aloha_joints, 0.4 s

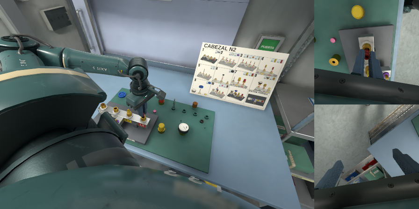R joints 117 56 -95 121 -68 97 -114, 358 -214 330, 0 0 -100, 0 100 0, 110. L joints 97 93 -112 130 -101 79 -44, 294 377 129, -1 1 -100, -99 -14 1, 10. Torso joints 493. Base. Head 47 46. Camera 84 59 563, 47 51 -72, 73 -68 0
[1.686, 1.626, -1.959, 2.268, -1.755, 1.378, -0.770, 0.09, 2.043, 0.985, -1.655, 2.116, -1.187, 1.698, -1.996, 1.00, 0.493, 0.000, 0.000, 0.000, 0.823, 0.799]

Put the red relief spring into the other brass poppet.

[1.663, 1.622, -1.974, 2.259, -1.778, 1.345, -0.769, 0.07, 2.043, 0.985, -1.655, 2.117, -1.187, 1.698, -1.996, 1.00, 0.493, 0.000, 0.000, 0.000, 0.823, 0.799]
